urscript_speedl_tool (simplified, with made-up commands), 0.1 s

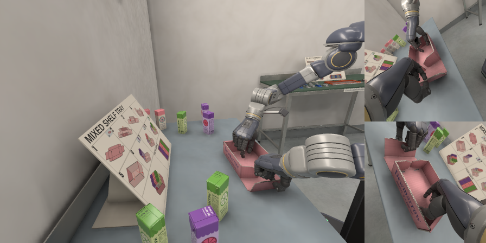R 234 395 606, -1 100 -1, -76 -1 -65, 17, tips 15 24 124, 15 70 126, 7 43 74, -10 40 66, -21 39 60. L 241 385 416, -3 99 14, 22 15 -96, 0, tips 17 -33 107, 20 -47 106, 6 -44 66, -10 -40 59, -21 -40 54. Base. Camera 1293, -3 37 93, 100 7 0

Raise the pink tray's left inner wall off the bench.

right: speedl(in_tool([0.000, 0.000, 0.000, 0.00, 0.00, 0.00]), a=5)
right: rq_move(208)
right: set_thumb([0.000, 0.000, 0.000])
right: set_index([0.000, 0.000, 0.000])
right: set_middle([0.000, 0.000, 0.000])
right: set_ring([0.000, 0.000, 0.000])
right: set_little([0.000, 0.000, 0.000])
left: speedl(in_tool([0.000, 0.000, 0.000, 0.00, 0.00, 0.00]), a=5)
left: rq_move(255)
left: set_thumb([0.000, 0.000, 0.000])
left: set_index([0.000, 0.000, 0.000])
left: set_middle([0.000, 0.000, 0.000])
left: set_ring([0.000, 0.000, 0.000])
left: set_little([-0.002, -0.006, -0.011])
set_base([0.000, 0.000, 0.00])
